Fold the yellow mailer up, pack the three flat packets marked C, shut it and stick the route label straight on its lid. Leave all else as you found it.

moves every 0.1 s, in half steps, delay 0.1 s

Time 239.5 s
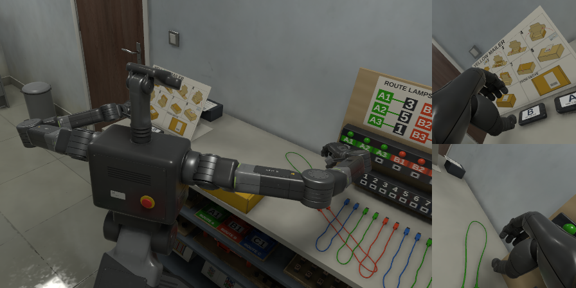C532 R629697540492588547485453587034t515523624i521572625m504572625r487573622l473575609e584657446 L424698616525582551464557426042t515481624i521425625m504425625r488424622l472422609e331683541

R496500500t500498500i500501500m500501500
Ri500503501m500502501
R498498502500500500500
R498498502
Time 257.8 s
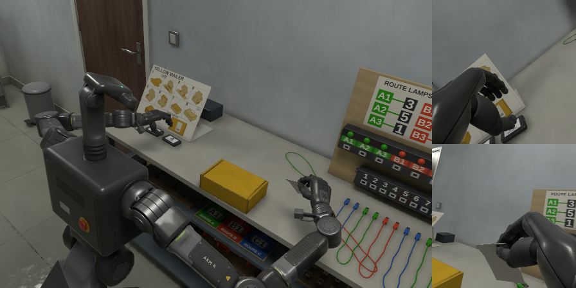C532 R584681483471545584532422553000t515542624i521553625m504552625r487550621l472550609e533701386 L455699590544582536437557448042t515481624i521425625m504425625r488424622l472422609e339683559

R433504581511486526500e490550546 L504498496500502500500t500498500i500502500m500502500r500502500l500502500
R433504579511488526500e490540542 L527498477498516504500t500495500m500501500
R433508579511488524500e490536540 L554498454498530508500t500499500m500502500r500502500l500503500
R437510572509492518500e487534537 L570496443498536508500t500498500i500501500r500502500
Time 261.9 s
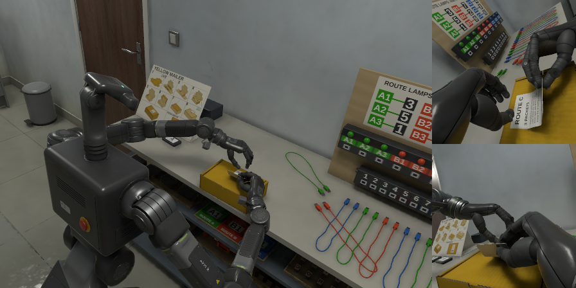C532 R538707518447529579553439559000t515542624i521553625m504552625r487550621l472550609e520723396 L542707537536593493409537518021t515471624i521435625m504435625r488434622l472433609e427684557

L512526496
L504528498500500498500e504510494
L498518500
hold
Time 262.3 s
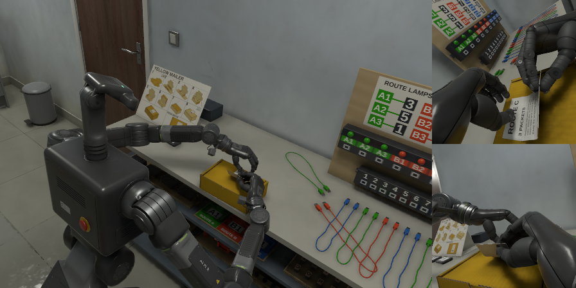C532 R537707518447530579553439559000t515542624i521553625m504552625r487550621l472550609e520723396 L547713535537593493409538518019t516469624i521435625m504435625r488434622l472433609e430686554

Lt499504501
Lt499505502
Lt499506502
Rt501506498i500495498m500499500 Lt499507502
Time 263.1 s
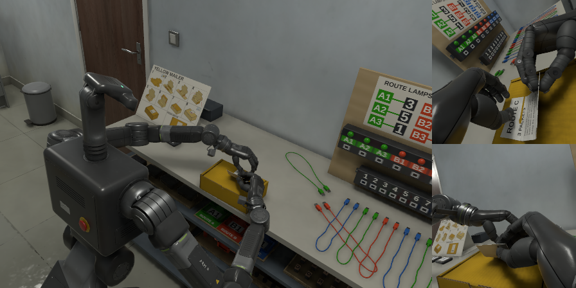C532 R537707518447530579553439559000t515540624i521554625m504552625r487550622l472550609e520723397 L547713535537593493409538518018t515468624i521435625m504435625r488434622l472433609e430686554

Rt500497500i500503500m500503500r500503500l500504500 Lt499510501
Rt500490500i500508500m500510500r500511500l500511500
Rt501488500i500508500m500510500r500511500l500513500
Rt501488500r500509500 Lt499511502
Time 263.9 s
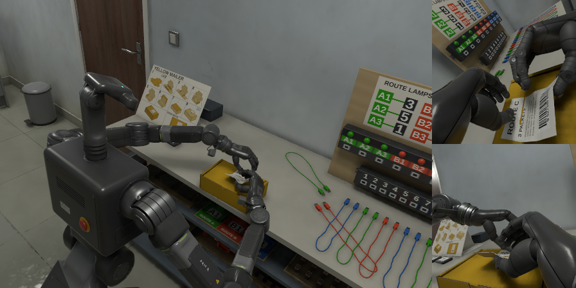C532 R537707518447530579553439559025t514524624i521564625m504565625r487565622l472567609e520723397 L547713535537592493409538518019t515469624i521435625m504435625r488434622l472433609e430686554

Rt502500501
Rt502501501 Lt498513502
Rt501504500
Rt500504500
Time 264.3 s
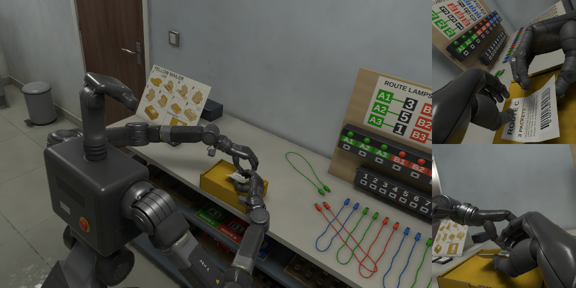C532 R537707518447529579553439559025t516524625i521565625m504565625r487565622l472567609e520723397 L547713535537592493409538518020t515470624i521435625m504435625r488434622l472433609e430686554

Rt499504500
Lt499514502
Lt499514503
R498500502
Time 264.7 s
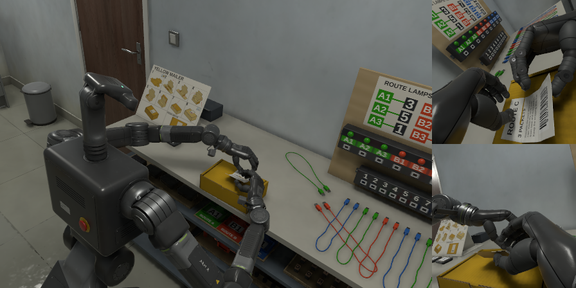C532 R537707518447529579553439559021t515529625i521565625m504565625r487565622l472567609e520723396 L547712535537592493409538518020t515470624i521435625m504435625r488434622l472433609e430686554

Lt499515502
Lt499515502
hold
hold
R490496488 Lt499516501
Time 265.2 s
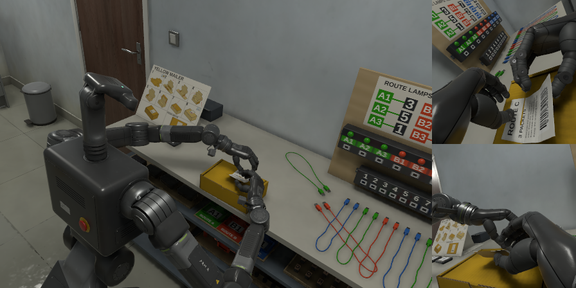C532 R537708518447529579553439559021t515529625i521565625m504565625r487565622l472567609e520723397 L547712535538592493409538518020t515470625i521435625m504435625r488434622l472433609e430685554

R481496479
R477496473
R477496475498502498500
R479494481494506494500
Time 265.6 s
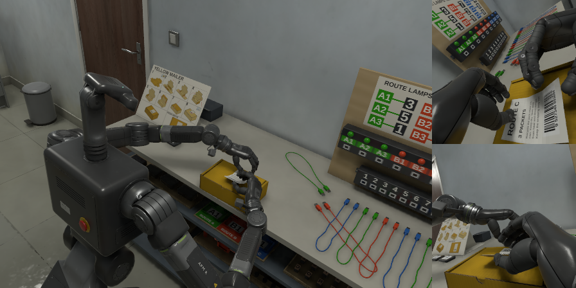C532 R534707514447530579553439559021t515529625i521565625m504565625r487565622l472567609e518723393 L547712535538592493409538518020t515471624i521435625m504435625r488434622l472433609e430686554

R481492487492510492500e516462459 Lt499516502
R486492495490516488500e534438459
R486492503487518486500t500501500i500501500l500499500
R486488509485520487500i500499500m500499500
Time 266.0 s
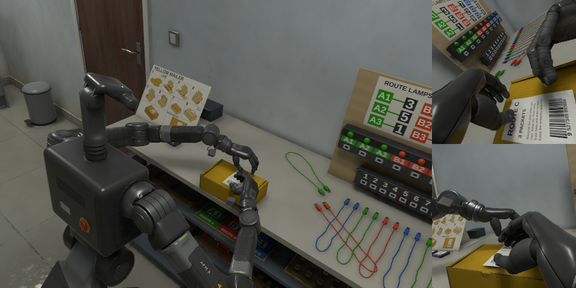C532 R531707511456538581555439558021t515529625i521565625m504565625r487565622l472567609e521715385 L547712535538592493409538518021t515471624i521435625m504435625r488434622l472433609e430686554

R486488511487518486500
R492488508487520484500r500499500e564380508
R496490508483524485500e545412516
R496492508481528483500
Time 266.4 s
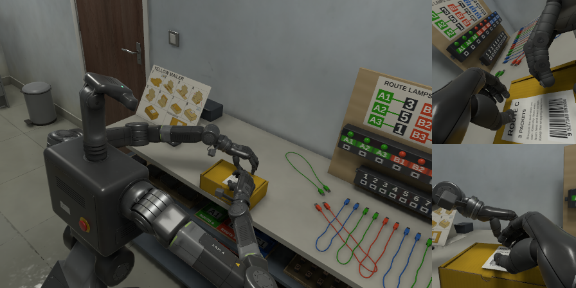C532 R530705513472549583556439556019t515530624i521564625m504564625r487564622l472566609e536691383 L547712535538592493409538518021t515471624i521435625m504435625r488434622l472433609e430685554

R492494508479528483500 Lt499515501
R488496508481524483500t500501500i500499500m500499500l500499500e519486533
R488496508485518487500e521478533
R492496508490512490500e521468531
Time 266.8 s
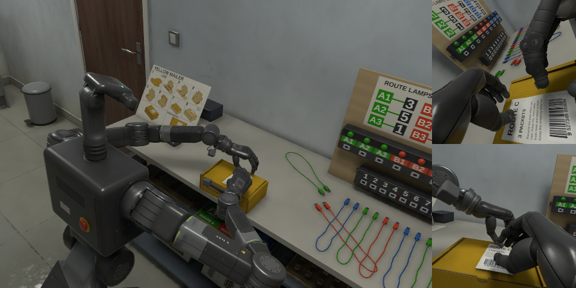C532 R530705514495562578559439553017t515531624i521563625m504563625r487564622l472565609e542682390 L547712535538592493409538518021t515471624i521435625m504435625r488434622l472433609e430686554

R494494508492510492500e521460533
R492496506492510492500e523448537
R492496506492510494500r500499500e524438543 Lt499514502
R486498511494508496500e524426555
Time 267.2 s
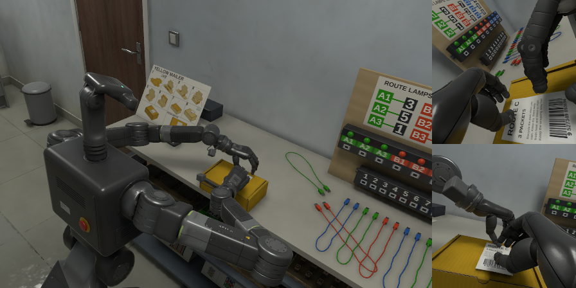C532 R529704515502566575560439552017t515531624i521563625m504563625r487564622l472565609e545676396 L547712535538592493409538518021t515472624i521435625m504435625r488434622l472433609e430685554

R488498508494506496500e518412559
R498494502494508492500e510400562 Lt500513502
R502496498494508494500e504410554
R500498500494506496500e496422552 Lt499513502
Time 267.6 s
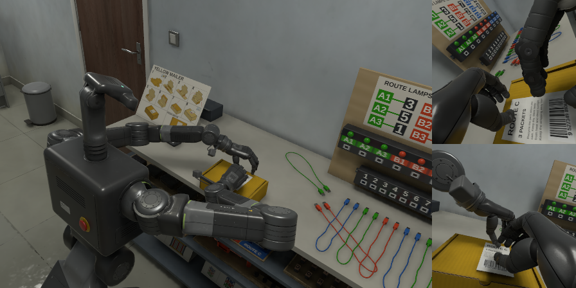C532 R529704516509569572561439551017t515531625i521563625m504563625r487563622l472565609e549659407 L547712535538592493409538518021t516471624i521435625m504435625r488434622l472433609e430685554

R502498500496504496500e492430548
R502496498e493450526 Lt499513502
Lt499513502
R498498500
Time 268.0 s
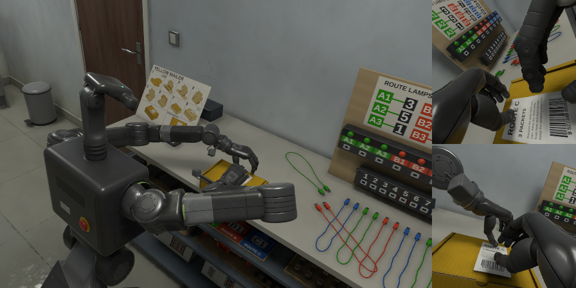C532 R529704516512570571561439550017t515531625i521563625m504563625r487563622l472565609e548645416 L547712535537592493409538518021t516471624i521435625m504435625r488434622l472433609e430685554

hold
hold
R513504520502488504500e503516476 Lt499512502
R527510537506476506500e505538464
R536518543506474506500e507544470
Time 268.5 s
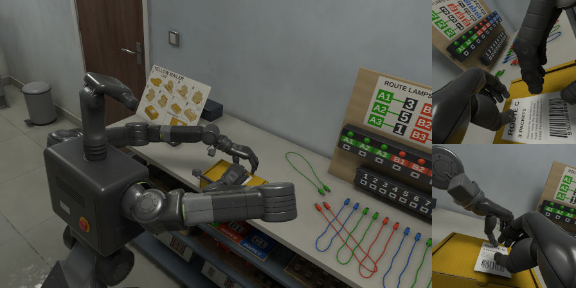C532 R531704519507569572559439553017t515531625i521563625m504563625r487563622l472565609e548647413 L547712535538592493409538518021t515471624i521435625m504435625r488434622l472433609e431686554

R531526539504482504500e508546492
R523532531502490502500e506546504 Le500510500
R513536522e506544506
R508530512e504540500 Lt499512502
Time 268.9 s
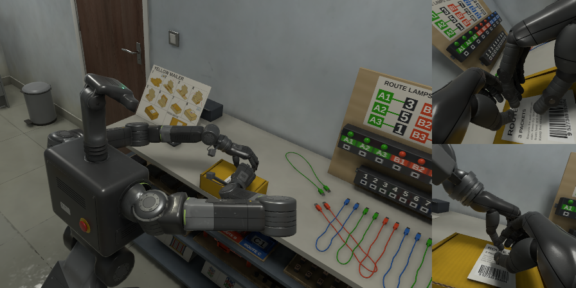C532 R536710525497568573555440558017t515531625i521563625m504563625r487563622l472565609e550654413 L547712535537592493409538518021t515471624i521435625m504435625r488434622l472433609e430686554

R502530504e502540500
Re502524494
R498512500t497494501
Rt496491502
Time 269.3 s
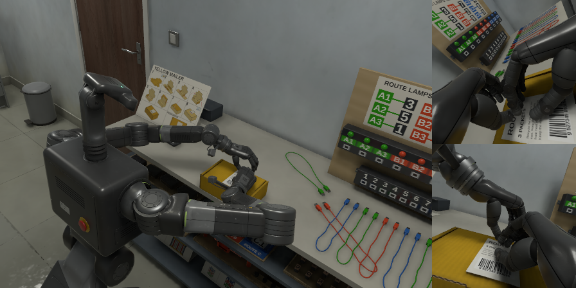C532 R537714527497567574554439558010t518538623i521563625m504563625r487563622l472565609e550661413 L547712535538592493409538518020t515471625i521435625m504435625r488434622l472433609e430686554

R498508500t495489502
R494506494t495488503
R489508486t494487503
R485508483t494485503 Lt499513501
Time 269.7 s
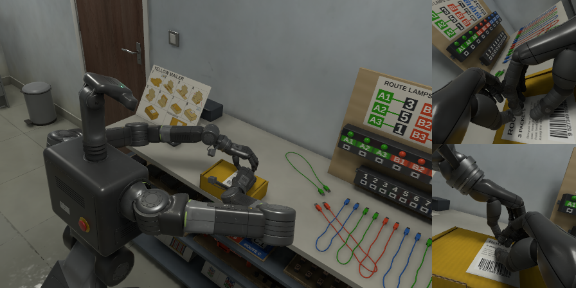C532 R537714526497567574554439557010t517538623i521563625m504563625r487563622l472565609e550661412 L547712535538592493409538518020t515471625i521435625m504435625r488434622l472433609e430686554

R483508481t494483503e497512484
R481508481t494482503e497516480
R483508481t495481503e497514480
R483508481t495480503e497510482
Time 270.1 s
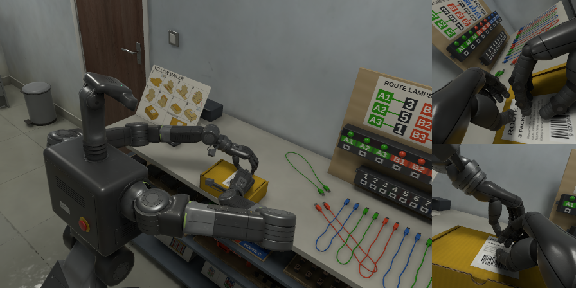C532 R534714523497567574554438557011t516537623i521563625m504563625r487563622l472565609e549663408 L547712535537592493409538518021t515471624i521435625m504435625r488434622l472433609e431686554

R483508483t495479503
R488508488t495478503
Rt495477503
Rt495476503 Lt499512502
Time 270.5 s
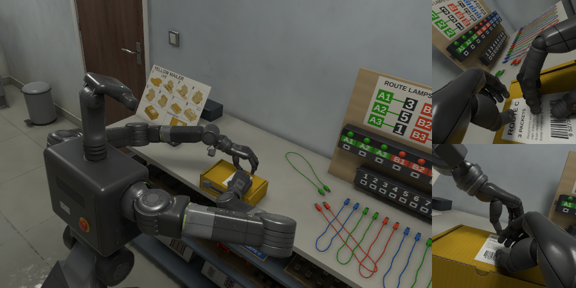C532 R533714520498567574554438557012t515536623i521563625m504563625r487563622l472565609e549664406 L547712535537592493409538518021t515471624i521435625m504435625r488434622l472433609e431686554

Rt495476503
Rt495475503
Rt495474503
hold
Rt495473502
Lt499511502
R494500496t495472502 L492498504
R498476494 L486472509
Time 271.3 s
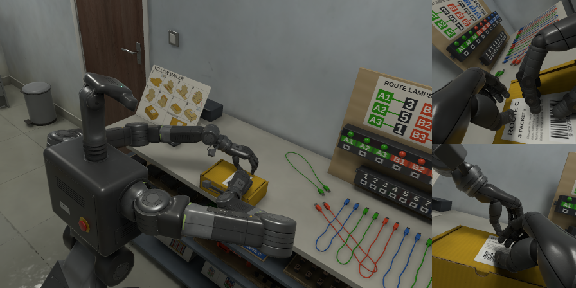C532 R533713520498567575554438557016t515532624i521563625m504563625r487563622l472565609e549664406 L547712535537593493409538518022t515472625i521435625m504435625r488434622l472433609e430686554

R511462486498496502500t495471500i500502500m500502500r500502500l500502500 L469456517t499513501i500498500m500498500r500499500l500498500
R529460473498490500500t496479499 L441454526t500502500
R549464462500486500500t498489498i500504500m500504500r500504500l500504500 L415466535t501496499i500497500m500496500r500497500l500496500
R562468454502482500500t502512500 L399474540t501493499e412494549
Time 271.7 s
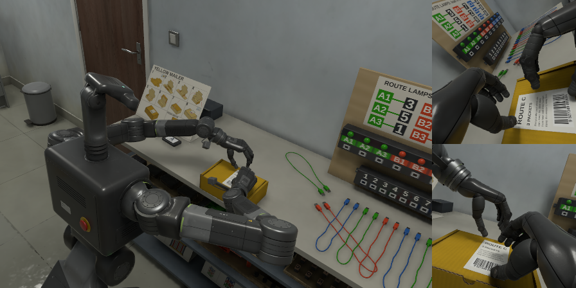C532 R538706516493567573551439561046t511504625i521565625m504565625r487566622l472568609e546662394 L537705540537593493409538518033t514480626i521433625m504433625r488433622l473430609e421684561

R555480460500484500500t504520500 L417482533
R531492475t504519499e483514465 L455492518
Re491520486
R500500500
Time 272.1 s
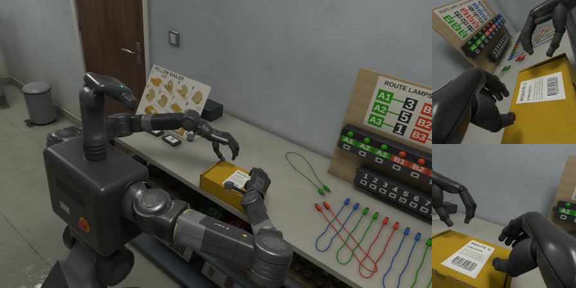C532 R546704510487568573547439564029t514524625i521567625m504567625r487567622l472569609e542663386 L526703545537593493409538518030t515476625i521432625m504431625r488431622l473428609e411683566

Rt500502500e498514498
hold
Re496516494
hold
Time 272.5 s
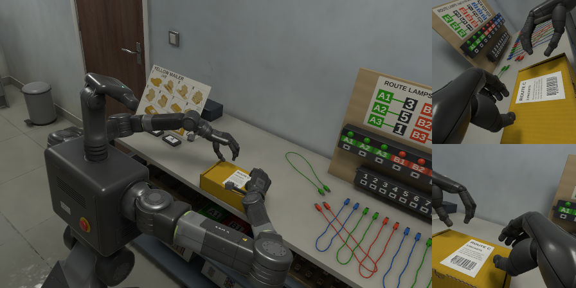C532 R546704511488567573547439564026t515526624i521567625m504567625r487567622l472569609e542667384 L526703545537593493409538518030t515476625i521431625m504431625r488431622l473428609e411683566

Re496518496
R500496500t500497500i500503500m500503500r500503500l500503500 L494500500t500502499i500497500m500498500r500497500l500498500
R504498496500498500500 L488496504
R508492494500496498500 L482494507i500498500
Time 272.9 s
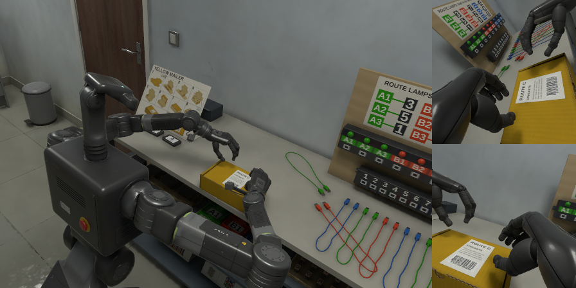C532 R547704510487567573547439564030t515524624i521569625m504570625r487570622l472572609e541669384 L525703545537593493409538518033t515477624i521429625m504429625r488429622l473427609e410683566

R508494492500496500500 L480494507t500501500
R508494492500496500500 L480496507
R510494492500496500500 L482496507
R510494492 L482496507
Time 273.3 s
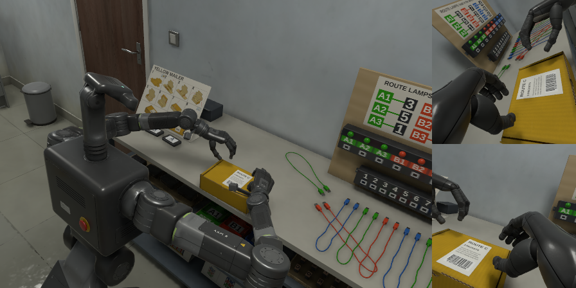C532 R549703508485567572544439566031t515524624i521570625m504570625r487570622l472572609e540669382 L522702546537593493409538518034t515478624i521429625m504429625r488428622l473427609e407683567

R508494492500496500500 L480496507
R510494492 L480496507
R510494492500496500500 L480496507
R506494496500496500500 L482494507
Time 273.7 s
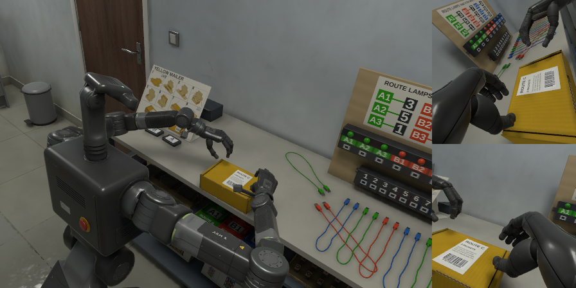C532 R551702507484568572543439567032t515524624i521570625m504570625r487570622l472572609e539670381 L519702548537593493409538518034t515478624i521429625m504429625r488428622l473427609e405683568

R504494496500494500500e492534492 L482494507
R510494492t500498500i500502500m500501500r500502500l500502500 L480496509t500502500i500498500m500498500r500498500l500498500
R523496481500496500500m500502500r500503500l500503500 L468494513
R533492475500494500500i500502500 L457492516
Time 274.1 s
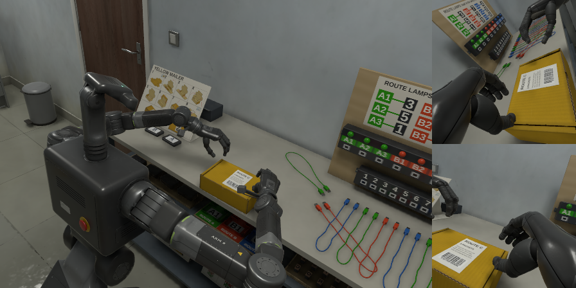C532 R553702505481568571541440568033t515523624i521571625m504571625r487572622l472573609e538674379 L516701549537593493409538518036t515479624i521428625m504428625r488427622l473425609e401683569

R535488473500490500500 L449488520
R535486475500490498500t500499500m500501500 L447490522t500501500i500499500m500498500r500499500l500498500
R547484468500486500500t500497500i500503500m500503500r500502500l500503500 L433488529t500502500i500498500r500498500l500497500
R560482458500482500500t501499500i500501500m500501500r500501500l500501500 L413486537l500498500e416488509
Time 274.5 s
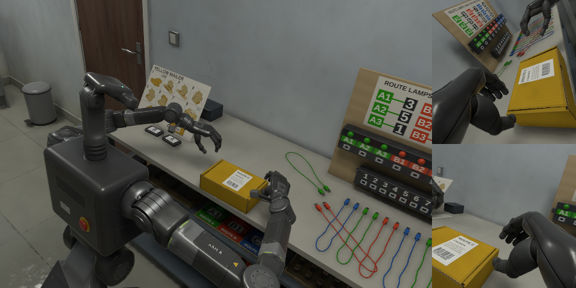C532 R560700500477568570536440571036t514521624i521573625m504573625r487573622l472575609e535682378 L506699553537593493409538518039t515480624i521426625m504426625r488426622l473424609e392683570

R572478449502480500500t501495500i500505500m500505500r500504500l500504500 L398482544t500504500i500496500m500497500r500496500l500497500
R570478449500480500500r500504500 L396480544i500497500r500497500
R551484462500484500500i500503500 L423486531
L465492515
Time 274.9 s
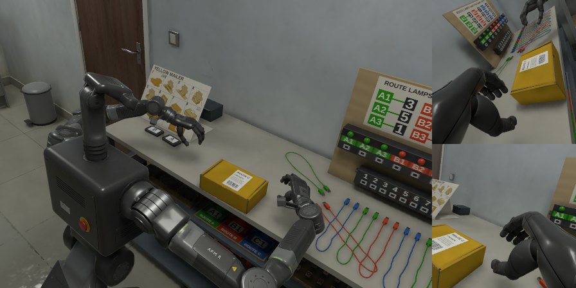C532 R575696489467567566526439575046t515516624i521578625m504578625r487578622l472580609e536690383 L485696563538592493409538518046t515484624i521422625m504423625r488422622l473420609e370681571

R502498496
hold
hold
hold
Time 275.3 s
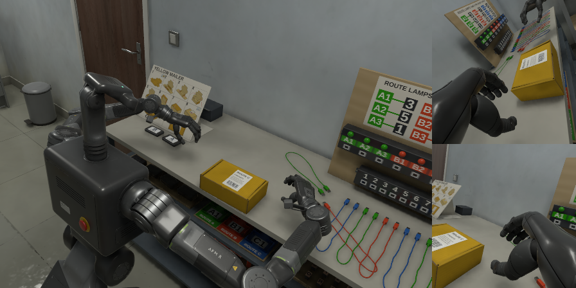C532 R576696489466567566525439575047t515516624i521578625m504578625r487578622l472580609e536690383 L484696563537593493409538518047t515484624i521422625m504423625r488422622l473420609e370681571

hold
hold
hold
hold
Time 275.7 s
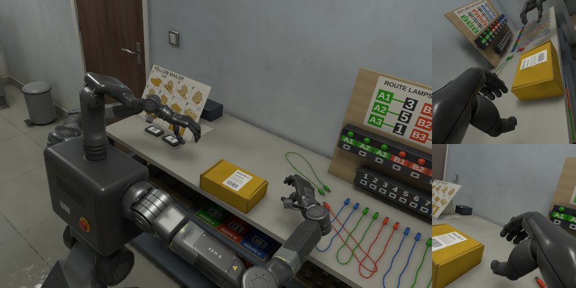C532 R576696489466567566525439575047t515516624i521578625m504578625r487578622l472580609e536690383 L484696563537593493409538518047t515484624i521422625m504423625r488422622l473420609e370681571

hold
hold
hold
hold
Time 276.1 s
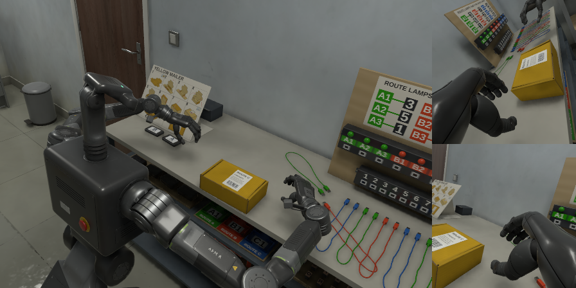C532 R576696489466567566525439575047t515516624i521578625m504578625r487578622l472580609e536690383 L484696563537593493409538518047t515484624i521422625m504423625r488422622l473420609e370681571

done
